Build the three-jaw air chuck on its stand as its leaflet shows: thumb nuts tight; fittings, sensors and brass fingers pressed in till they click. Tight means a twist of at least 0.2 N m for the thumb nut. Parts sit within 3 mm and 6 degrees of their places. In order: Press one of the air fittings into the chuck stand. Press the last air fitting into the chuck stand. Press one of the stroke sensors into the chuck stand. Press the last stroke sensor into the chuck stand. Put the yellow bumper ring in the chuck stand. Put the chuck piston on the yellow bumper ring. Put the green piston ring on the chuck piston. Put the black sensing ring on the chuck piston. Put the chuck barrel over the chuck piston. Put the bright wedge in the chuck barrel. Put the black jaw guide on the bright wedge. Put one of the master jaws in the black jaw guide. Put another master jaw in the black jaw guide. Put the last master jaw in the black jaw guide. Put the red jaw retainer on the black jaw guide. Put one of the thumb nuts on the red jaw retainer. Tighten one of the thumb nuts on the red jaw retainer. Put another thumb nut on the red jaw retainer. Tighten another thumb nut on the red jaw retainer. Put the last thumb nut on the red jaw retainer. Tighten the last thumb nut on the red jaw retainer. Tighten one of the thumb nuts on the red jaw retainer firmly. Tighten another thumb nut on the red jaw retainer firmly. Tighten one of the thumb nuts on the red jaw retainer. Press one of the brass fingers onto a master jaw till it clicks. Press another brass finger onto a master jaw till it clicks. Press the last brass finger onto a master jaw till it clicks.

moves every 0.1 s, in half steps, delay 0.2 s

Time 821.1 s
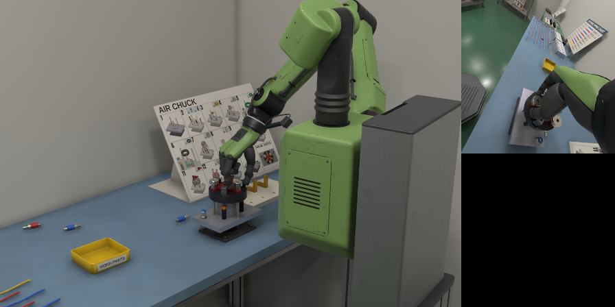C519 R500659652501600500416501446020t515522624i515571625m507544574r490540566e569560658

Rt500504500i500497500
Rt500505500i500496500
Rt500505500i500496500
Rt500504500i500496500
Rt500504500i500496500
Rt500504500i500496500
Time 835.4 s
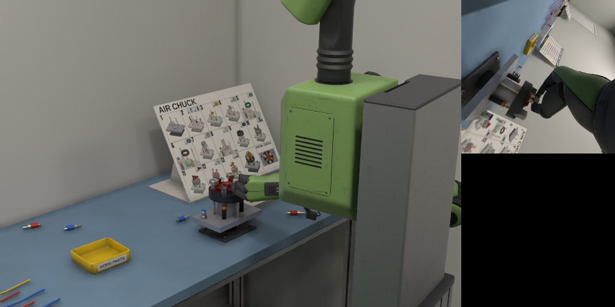C519 R501660650447508584416500446008t515531624i516563625m506545563r490543555e618654604

R496498505493514497500t500498500i500503500
R497500501493510497500t500497500i500503500
R498500499495506497500t500492500i500506500m500498503r500498504
Rt500494500i500506500m500498507r500499505
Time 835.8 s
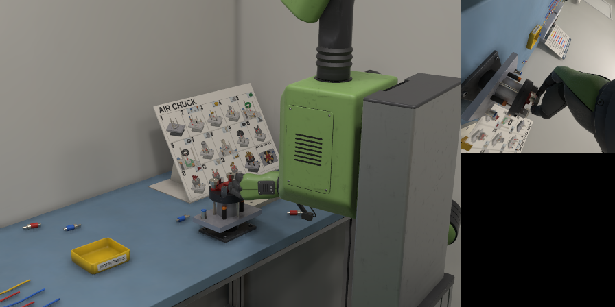C519 R501660651458515589410500457013t515528624i515567625m506545563r490543555e610661592

Ri500502500m500498508r500500507
R500500500m500500506r500499506
Rm500501505r500499505
Rr500498503
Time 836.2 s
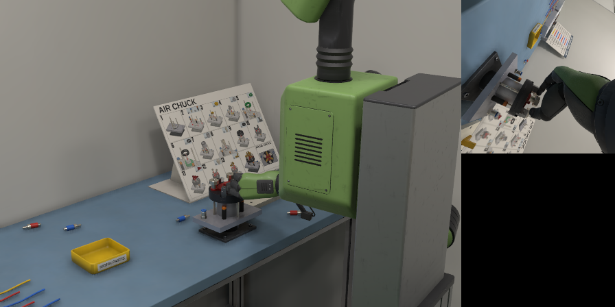C519 R501660651459516590409500458020t515522624i515572625m506543571r490542562e609661591

R500500500505492503500
R502502501513484506500r500500501
R504504502513478506500
R505502503507474503500
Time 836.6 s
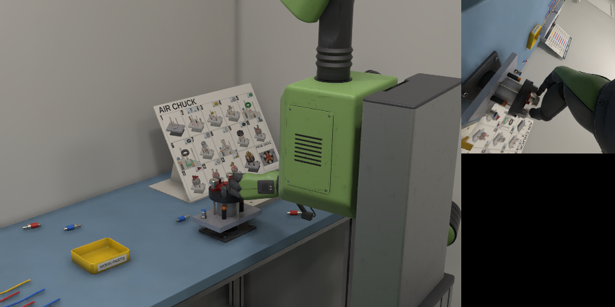C519 R501660651454511588412500453020t515522624i515571625m506543574r490540566e612659595

R504500502502472501500
R503498504496472498500
R503498504494474495500
R503498504493474492500
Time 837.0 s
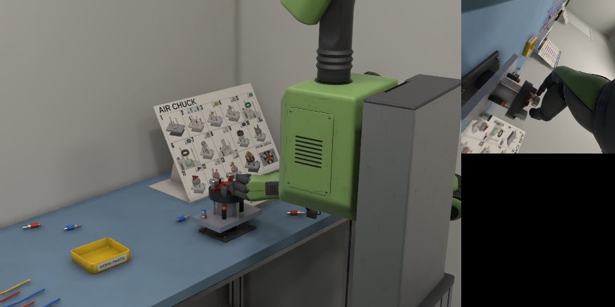C519 R501660651439508579421500439020t515522624i515571625m506543574r490540566e619652608

R503498504491474491500
R503498504491476491500
R501500503496486494500
R500500500499494497500
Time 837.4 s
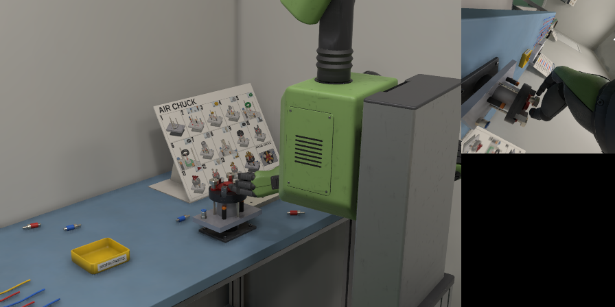C519 R501660651426516565434500425020t515522624i515571625m506543574r490540566e623636628

hold
Rt500503500i500496500
Rt500504501i500495500
hold
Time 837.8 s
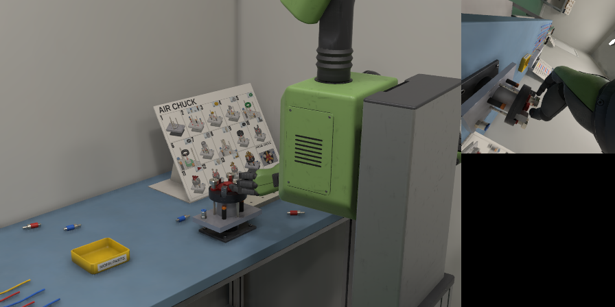C519 R501660651423519561438500422020t515522624i515571625m506543574r490540566e623630635

Rt500504500i500495500
Rt500505500i500495500
Rt500505500i500495500
Rt500502500i499500500
